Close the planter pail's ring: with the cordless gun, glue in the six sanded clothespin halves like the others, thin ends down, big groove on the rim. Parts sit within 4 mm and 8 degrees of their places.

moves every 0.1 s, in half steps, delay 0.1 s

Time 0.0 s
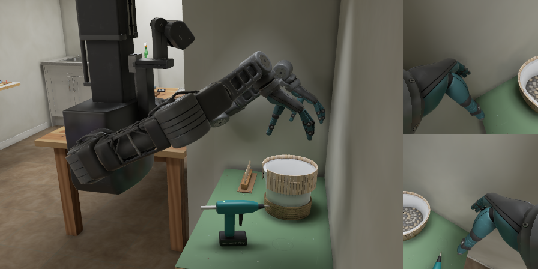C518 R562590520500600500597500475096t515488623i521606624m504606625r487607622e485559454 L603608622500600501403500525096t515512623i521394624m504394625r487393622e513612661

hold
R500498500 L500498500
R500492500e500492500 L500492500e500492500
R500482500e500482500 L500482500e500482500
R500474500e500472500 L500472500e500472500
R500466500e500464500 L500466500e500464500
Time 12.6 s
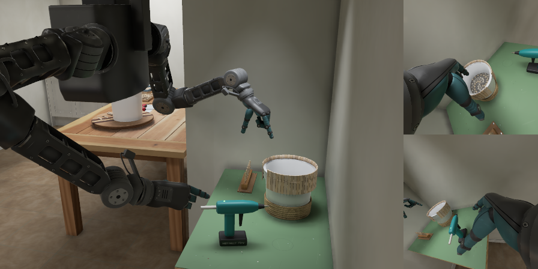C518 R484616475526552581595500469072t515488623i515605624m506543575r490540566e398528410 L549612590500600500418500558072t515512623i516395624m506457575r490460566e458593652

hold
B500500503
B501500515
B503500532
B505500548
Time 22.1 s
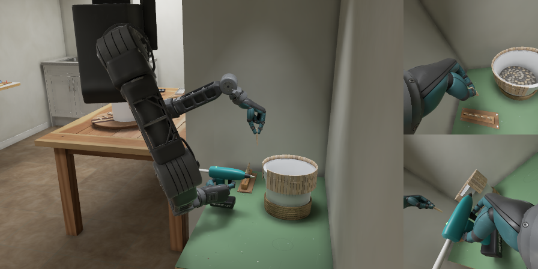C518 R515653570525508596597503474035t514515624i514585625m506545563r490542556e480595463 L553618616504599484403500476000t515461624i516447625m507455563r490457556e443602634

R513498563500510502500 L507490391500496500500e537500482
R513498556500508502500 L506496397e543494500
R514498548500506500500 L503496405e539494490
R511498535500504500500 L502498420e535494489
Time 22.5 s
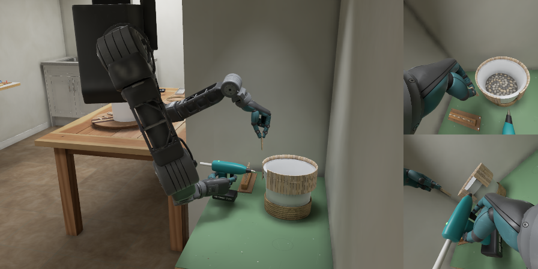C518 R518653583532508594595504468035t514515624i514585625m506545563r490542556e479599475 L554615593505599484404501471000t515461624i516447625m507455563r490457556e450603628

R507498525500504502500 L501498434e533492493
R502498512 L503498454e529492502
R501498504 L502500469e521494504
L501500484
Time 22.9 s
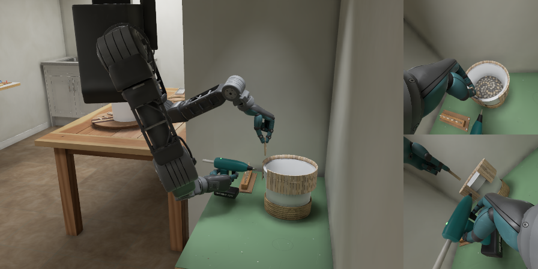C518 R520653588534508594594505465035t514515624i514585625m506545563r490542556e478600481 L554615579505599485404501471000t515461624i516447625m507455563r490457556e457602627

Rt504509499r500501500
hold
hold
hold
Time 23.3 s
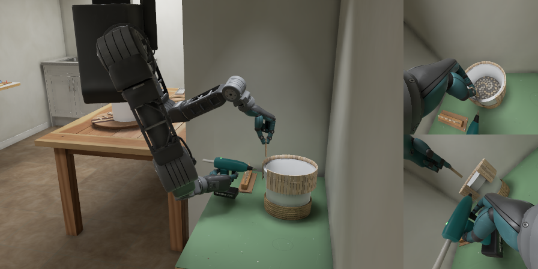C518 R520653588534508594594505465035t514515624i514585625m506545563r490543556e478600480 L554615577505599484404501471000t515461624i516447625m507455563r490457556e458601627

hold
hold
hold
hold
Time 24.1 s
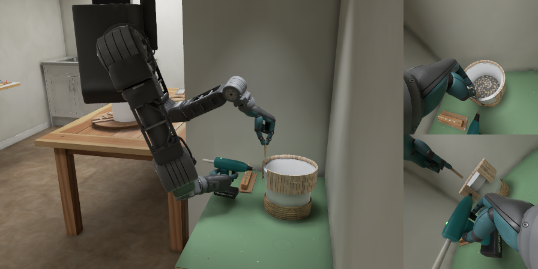C518 R520653588534508594594505465035t514515624i514585625m506545563r490543556e478600480 L554616577503599484403498475000t515461624i516447625m507455563r490457556e458601628

L493542504500532510500
L496550503500534512500
L500554502502530510500
R502498500 L502552500502526508500
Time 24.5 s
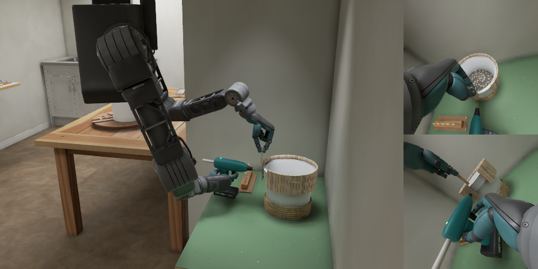C518 R520653588534508594594505465035t514515624i514585625m506545563r490543556e478600480 L552625578491599485400491496000t515461624i516447625m507455563r490457556e458600633

R505496495 L504546501500516502500
R510492490 L506538501498508498500t503485495i502512496
R512492487 L504530499499502494500
R512494489 L504520499498500492500
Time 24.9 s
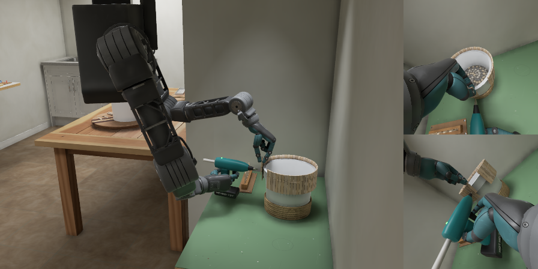C518 R521652587534508593594505465035t514515624i514585625m506545563r490543556e479599479 L552635578487598487401488509000t515461624i516447625m507455563r490457556e458599635

R507496495 L502512502
hold
L502500500499500496500
L502500500498500492500
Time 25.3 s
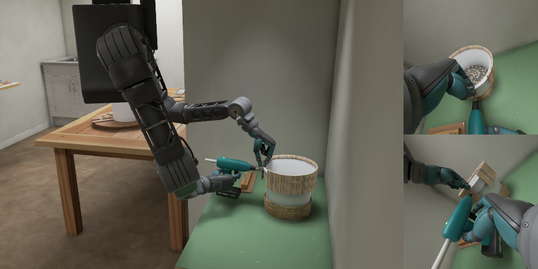C518 R522651586534509594594505465035t515515624i514585625m506545563r490543556e479599478 L553638578490599486401491510000t516461624i516447626m507455563r490457556e456600635

hold
R502498500
hold
hold
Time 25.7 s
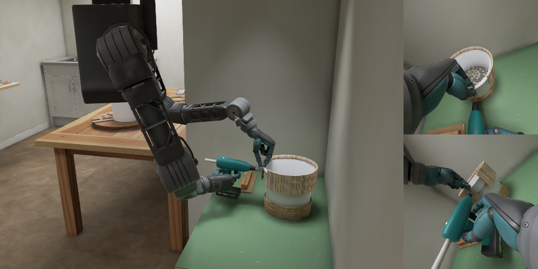C518 R522651586534509594594505465035t515515624i514585625m506545563r490543556e479599478 L553638578493599486401495510000t516461624i516447626m507455563r490457556e455600636

hold
hold
hold
R502498500
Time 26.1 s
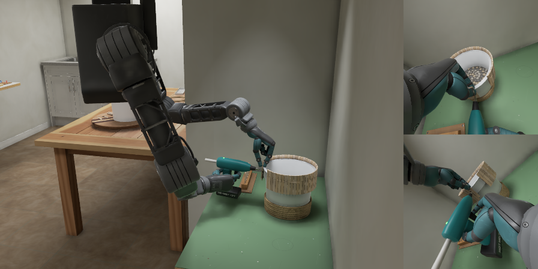C518 R522651586534508594594505465035t515515624i514585625m506545563r490543556e480599478 L553638578493599486401495510000t516461624i516447626m507455563r490457556e455600636

hold
hold
R502498500
R504498497
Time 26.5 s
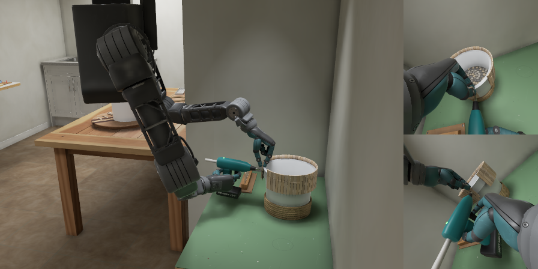C518 R522651586534508594594505465035t515515624i514585625m506545563r490543556e480599478 L553638578493599486401495510000t516461624i516447626m507455563r490457556e455600636

hold
R504498497
R504498499
hold
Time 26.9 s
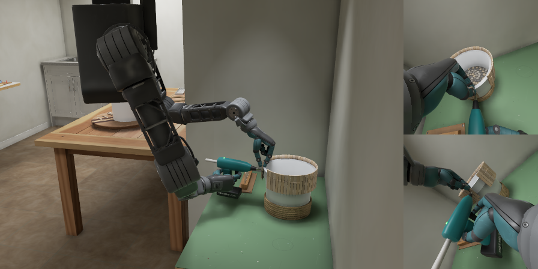C518 R523651585534508594594505465035t515515624i514585625m506545563r490543556e480599477 L553638578493599486401495510000t516461624i516447626m507455563r490457556e455600636

R504498499
R504498499
R506498499
hold
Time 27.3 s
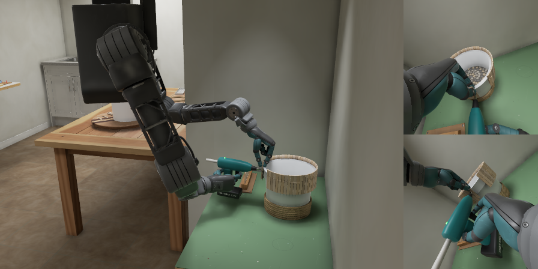C518 R523651585534508594594505465035t515515624i514585625m506545563r490543556e480599477 L553638578493599486401495510000t516461624i516447626m507455563r490457556e455600636

R504498499
R506498499
hold
R502498500 L502500500
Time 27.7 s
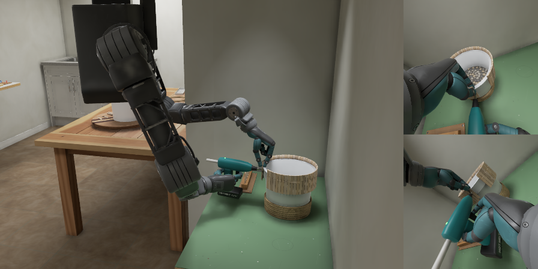C518 R524651585534508594594505465035t514515624i514584626m506545563r490543556e480598477 L553638578493599486401495510000t516461624i516447626m507455563r490457556e455600636

hold
hold
hold
hold
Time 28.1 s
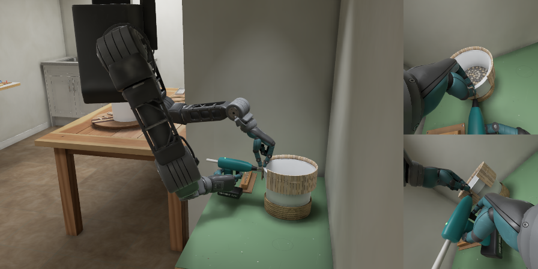C518 R524651585534508593594505465035t514514624i514584626m506545563r490543556e480598477 L553638578493599486401495510000t516461624i516447626m507455563r490457556e455600636

hold
hold
hold
R502498500
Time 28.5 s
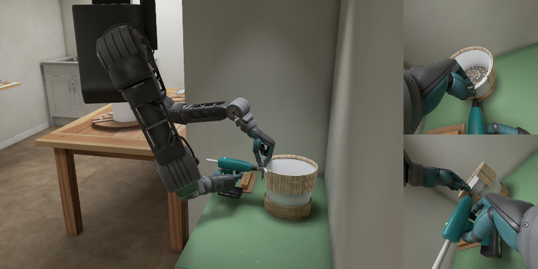C518 R524651585534508593594505465035t514514624i514584626m506545563r490543556e480598477 L553638578493599486401495510000t516461624i516447626m507455563r490457556e455600636

hold
hold
Lt501492498i501506498
Lt501500500i500501500
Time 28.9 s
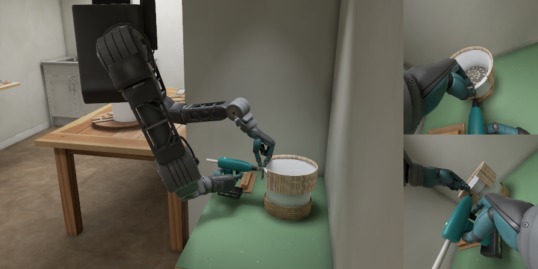C518 R524651585534508593594505465035t514514624i514584626m506545563r490543556e480598477 L553638578493599486401495510000t516461624i516447626m507455563r490457556e455600636

Lt500502500i500498500
Lt500504500i499496500
R502498500 Lt500508499i498486500m500500502r500501502
Lt500508499i499490499m500503504r500501505
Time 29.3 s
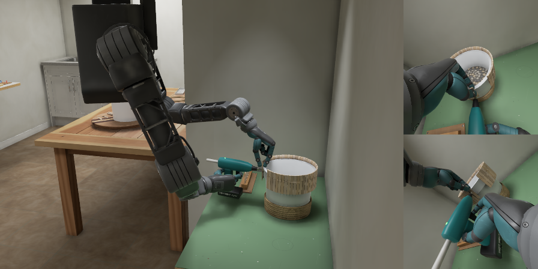C518 R524651585534508593594505465035t514514624i514584626m506545563r490543556e480598477 L553638578493599486401495510000t515465625i516446626m507455563r490457556e455600636

Lt500505500i500494500m500501507r500501505
Lt500500501m500500504r500501505
L500498500502500500500i500501500m500500503r500501505
L500498500504500497500t500498500m500500502r500501504
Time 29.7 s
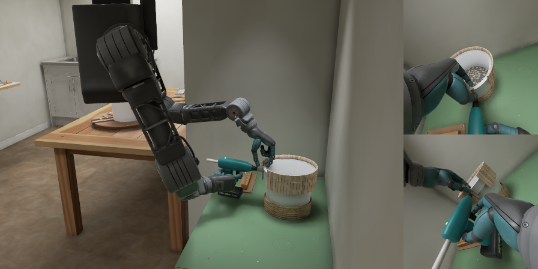C518 R524651585534508593594505465035t514514624i514584626m506545563r490543556e480598477 L553638578493599486401495510010t515472624i516436626m507457569r490458561e455600636

L500498498505500493500r500501503
L498498498505500493500m499500502
L498498500507500493500m499500502
L500498500507500493500m500500502
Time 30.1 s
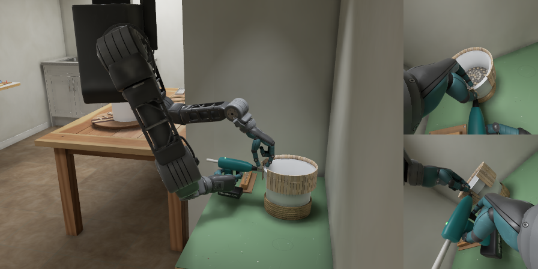C518 R524651585534508593594505465035t514514624i514584626m506545563r490543556e480598477 L553637578497599489400498510008t515469624i515437625m507457571r490459566e454600636

L498498500507500495500m500500502
L498498498507500495500m500500502
L498498498507502493500m500499502
L500498498505502493500
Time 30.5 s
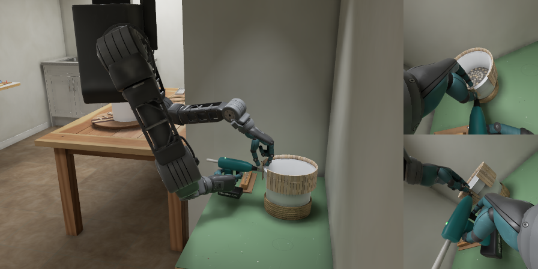C518 R524651585534508593594505465035t514514624i514584626m506545563r490543556e480598477 L553637578502600494400502510007t515469624i515437625m506457573r490460566e453601635

L500498500505500493500
L500498500507500493500
L498500498507500495500
L498500500505500495500
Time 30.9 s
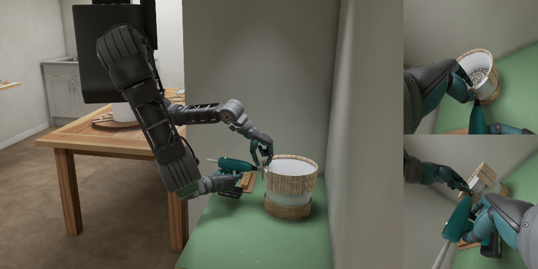C518 R524651585534508593594505465035t514514624i514584626m506545563r490543556e480598477 L553637578506600497401506510008t515469624i515437625m506456574r490460566e452601635

L500498500503500495500
hold
hold
L500500500
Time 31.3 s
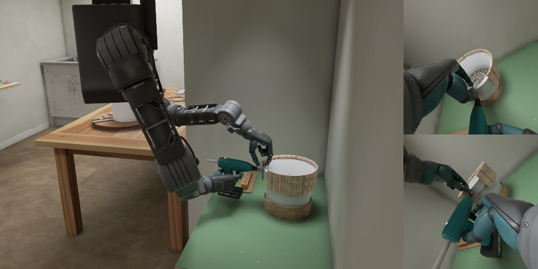C518 R524651585534508593594505465035t514514624i514584626m506545563r490543556e480598477 L552636578510600501401510511008t515469624i515437625m506456574r490460566e451601635

Lt499495500i500505500
hold
Lt500495500i501505500
Lt500495500i500505500
Lt500496500i500505500
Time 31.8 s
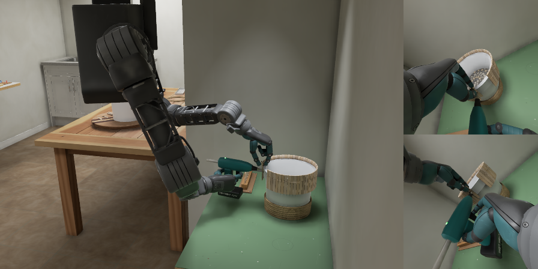C518 R524651585534508593594505465035t514514624i514584626m506545563r490543556e480598477 L552636578510600501401510511001t515465624i516441625m506456574r490460566e451601635

Lt500495500i500505500
Lt500499500
Lt501494498i501506498m500500499
Lt501488495i502511495m500500497r500500497
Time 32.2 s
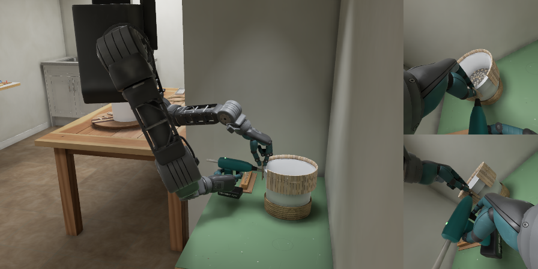C518 R524651585534508593594505465035t514514624i514584626m506545563r490543556e480598477 L552636578510600501401510511000t515463625i516445626m506456574r490460566e451601635

Lt502484494i503514494
Lm500500497r500500497
Lm500500497r500500497
Li501514494m500500497
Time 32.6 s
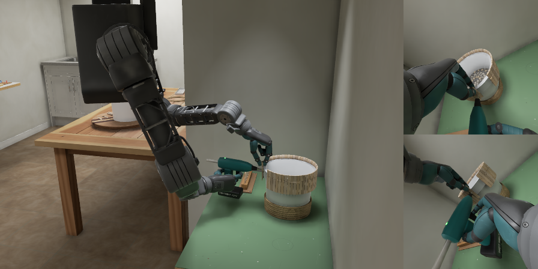C518 R524651585534508593594505465035t514514624i514584626m506545563r490543556e480598477 L552637578510600501401510511000t515461624i517446626m506456571r490459563e451601635

Lm500500497r500500497
hold
Lm500500497r500499497
hold
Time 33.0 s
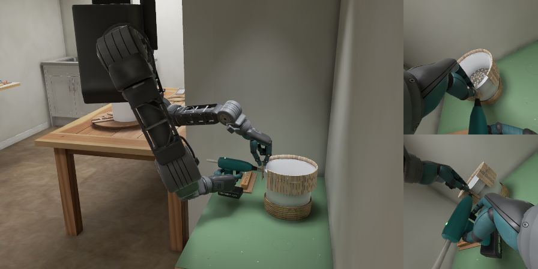C518 R524651585534508593594505465035t514514624i514584626m506545563r490543556e480598477 L552637578510600501401510511000t515461624i516446625m507456568r490459559e451601635

hold
R497502505500500498500 Lm500500497r500499498
R494506509497502496500
R488508513497502496500 L498496500501500504500
